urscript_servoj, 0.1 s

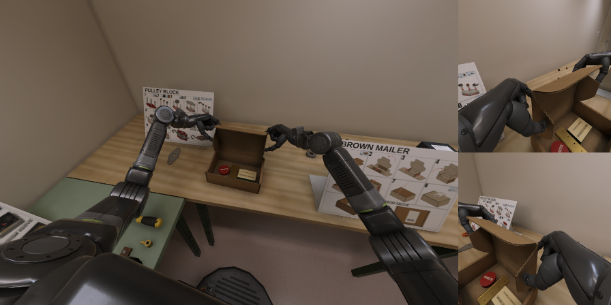R joints 52 19 -44 82 65 -49 22, 583 31 191, -3 65 -76, 90 35 27, 34, tips 16 13 124, 15 80 126, 6 43 74, -10 40 66, -22 39 60. L joints 36 30 -2 80 77 -74 -6, 571 252 192, 4 -66 -75, -93 26 -27, 33, tips 16 -13 125, 15 -80 125, 6 -43 74, -10 -40 66, -21 -39 60. Torso joints 367. Base. Head 18 44. Camera 73 27 612, 67 22 -70, 31 -95 0
servoj([0.9049, 0.3289, -0.7615, 1.4255, 1.1319, -0.8476, 0.3875]) # right
rq_move(164) # right
set_thumb([0.016, 0.013, 0.124]) # right
set_index([0.015, 0.080, 0.126]) # right
set_middle([0.006, 0.043, 0.074]) # right
set_ring([-0.010, 0.040, 0.066]) # right
set_little([-0.022, 0.039, 0.060]) # right
servoj([0.6347, 0.5295, -0.0273, 1.4038, 1.3412, -1.2842, -0.1076]) # left
rq_move(167) # left
set_thumb([0.016, -0.013, 0.125]) # left
set_index([0.015, -0.080, 0.125]) # left
set_middle([0.006, -0.043, 0.074]) # left
set_ring([-0.010, -0.040, 0.066]) # left
set_little([-0.021, -0.039, 0.060]) # left
set_torso([0.367])
set_base([0.000, 0.000, 0.0000])
set_head([0.3172, 0.7752])

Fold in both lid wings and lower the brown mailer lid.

servoj([0.9052, 0.3207, -0.7450, 1.3865, 1.2376, -0.8552, 0.3289]) # right
rq_move(166) # right
set_thumb([0.017, 0.014, 0.125]) # right
set_ring([-0.010, 0.040, 0.067]) # right
set_little([-0.021, 0.039, 0.060]) # right
servoj([0.6635, 0.5249, -0.0315, 1.3490, 1.3852, -1.3280, -0.1102]) # left
rq_move(166) # left
set_thumb([0.017, -0.013, 0.125]) # left
